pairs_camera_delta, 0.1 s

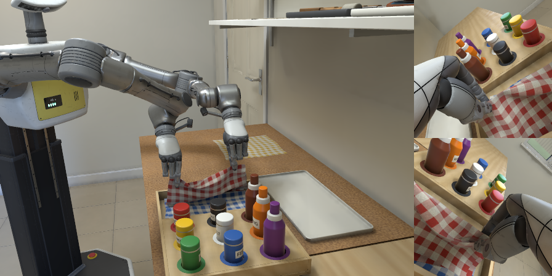R -95 137 1101, 6 97 23, 18 22 -96, 0, tips 18 46 133, 17 61 135, 7 48 67, -11 47 60. L 85 84 1123, 6 97 23, -18 -22 96, 0, tips 18 -46 133, 18 -60 136, 7 -48 68, -11 -46 60. Base. Camera 568, -4 -95 -32

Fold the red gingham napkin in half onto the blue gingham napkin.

R: position x=+2 y=+10 z=-8 thumb thumb_x=+3 thumb_y=+26 thumb_z=-12 index index_x=+6 index_y=-29 index_z=-15 middle middle_x=+0 middle_y=+0 middle_z=+1 ring ring_x=+0 ring_y=+0 ring_z=+0 | L: position x=+3 y=+14 z=-11 rotation rx=-0.1 ry=+0.0 rz=-0.1 grip=+1 thumb thumb_x=+3 thumb_y=-28 thumb_z=-15 index index_x=+6 index_y=+32 index_z=-17 middle middle_x=+0 middle_y=+0 middle_z=+0 ring ring_x=+0 ring_y=+0 ring_z=+0 | base forward=+0 left=+0 turn_left=+0.0
